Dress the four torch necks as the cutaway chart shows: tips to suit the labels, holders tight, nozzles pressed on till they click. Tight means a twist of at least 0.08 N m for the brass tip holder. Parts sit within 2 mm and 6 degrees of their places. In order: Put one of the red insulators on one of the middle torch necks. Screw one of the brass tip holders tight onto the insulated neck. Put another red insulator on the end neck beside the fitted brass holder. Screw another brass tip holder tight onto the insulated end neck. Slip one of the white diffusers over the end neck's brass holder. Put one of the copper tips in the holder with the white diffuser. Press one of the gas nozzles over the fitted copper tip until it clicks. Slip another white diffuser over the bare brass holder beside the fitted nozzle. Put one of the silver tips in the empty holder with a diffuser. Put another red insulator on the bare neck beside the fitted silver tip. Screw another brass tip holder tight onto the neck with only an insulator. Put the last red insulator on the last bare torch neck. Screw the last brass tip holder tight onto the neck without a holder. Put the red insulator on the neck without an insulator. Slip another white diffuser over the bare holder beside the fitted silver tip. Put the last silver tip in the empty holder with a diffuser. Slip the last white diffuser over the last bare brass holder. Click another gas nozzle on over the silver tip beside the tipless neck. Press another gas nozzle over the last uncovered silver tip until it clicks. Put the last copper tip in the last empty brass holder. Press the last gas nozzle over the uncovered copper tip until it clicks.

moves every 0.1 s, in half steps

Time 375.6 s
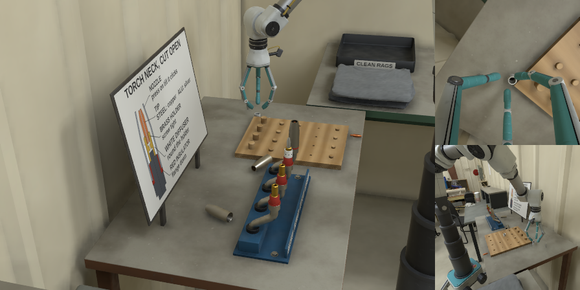C529 R524710695500600500493500400032t500477699i519511699m480511700e594576695

R504500503
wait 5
R503496496
hold
hold
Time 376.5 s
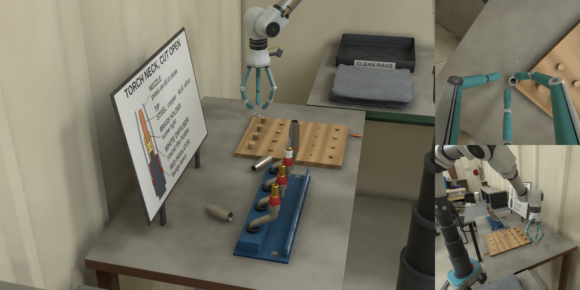C529 R524711695500600500493500400032t500477699i519511699m480511700e594576695

hold
R500514491
R499530485
R500540482
R500536482
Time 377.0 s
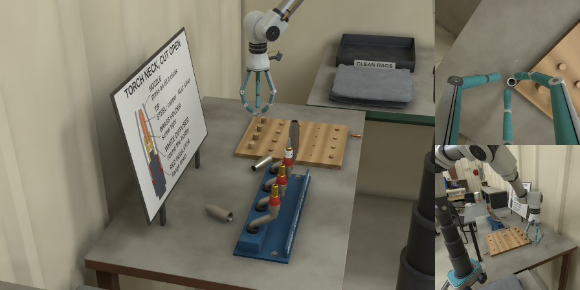C529 R523714694500600500493500400032t500477699i519511699m480511700e592578695

R501524488
hold
hold
Rt500503500i498499500m503499500
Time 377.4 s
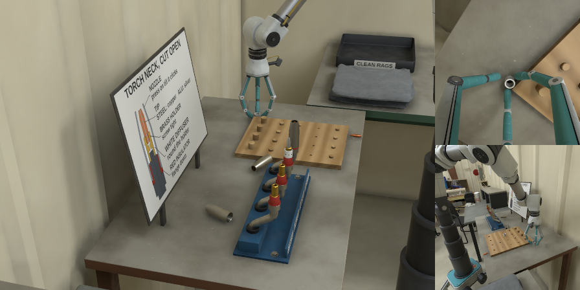C529 R523718692500600500493500400032t500477699i519511699m480511700e590580694

Rt500505500i496498500m505498500
Rt500505500i496498500m505497500
Rt500505500i496498500m505497500
Rt500505500i496498500m505497500
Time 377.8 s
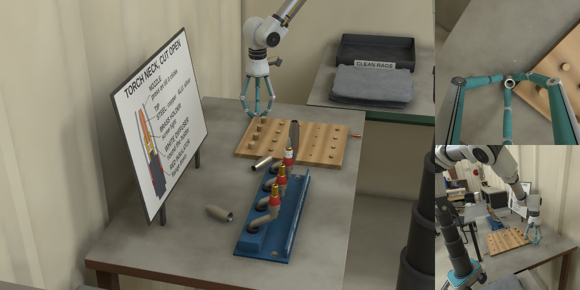C529 R523718692500600500493500400022t500484699i516509700m485508700e590580694

Rt500505500i499500500m501500500
Rt500505500
Rt500505500
Rt500501500
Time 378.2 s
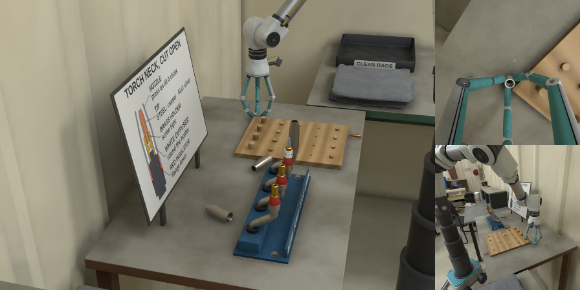C529 R523718692500600500493500400018t500490700i516509700m485509700e590580694

Rt500503499i493495498m508495498
Rt500506497i488492495m513492495
Rt500510496i484491494m516491494
R504496498
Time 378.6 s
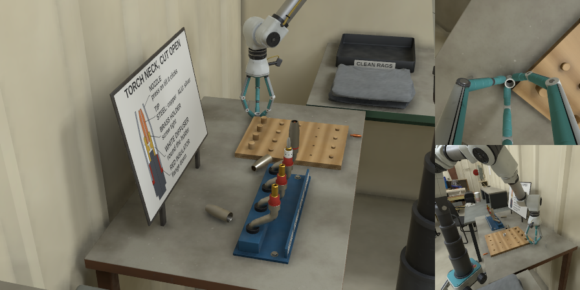C529 R523718692500600500493500400014t500490699i515508699m487507700e590580694

R503486501m514493495
R505474506
R505460511
R506454513
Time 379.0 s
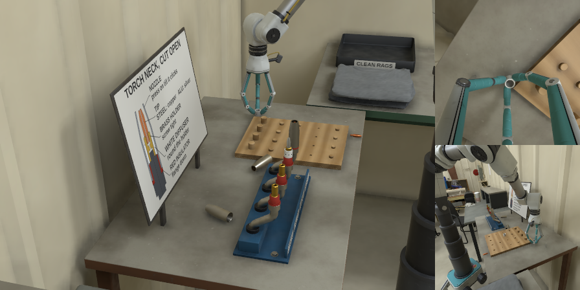C529 R523714694500600500493500400014t500491699i515508699m487507700e592578695

R504464509
R504476504
Rm515494495
R502494499
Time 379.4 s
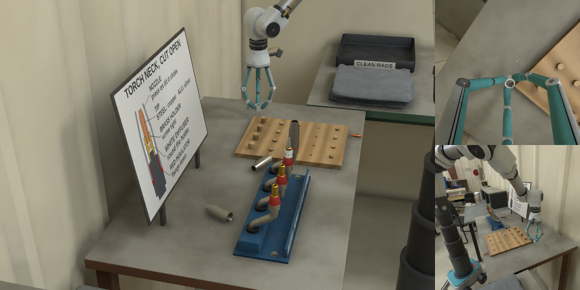C529 R524711695500600500493500400014t500491699i515508699m487507700e594576695

hold
hold
hold
R496484475
R491470451500502500500
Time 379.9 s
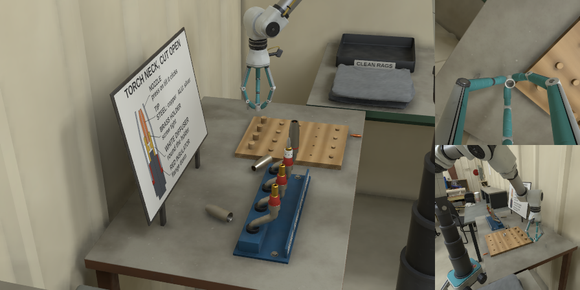C529 R523710693500600500493500400014t500491699i515508699m487507700e594576695

R487454417
R491446393498504501500
R495444375498504501500
R500444366
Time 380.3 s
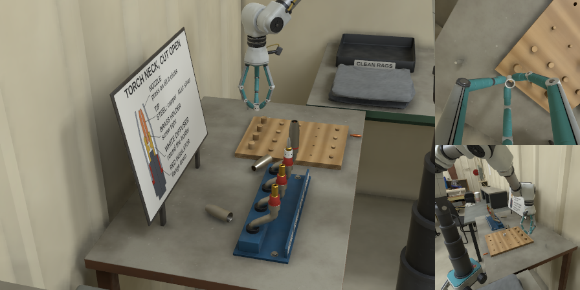C529 R521702677500600500491500400014t500491699i515508699m487507700e595575695

R500444361499504498500i484493495
R501444359499504498500
R501444359497506499500
R503444358
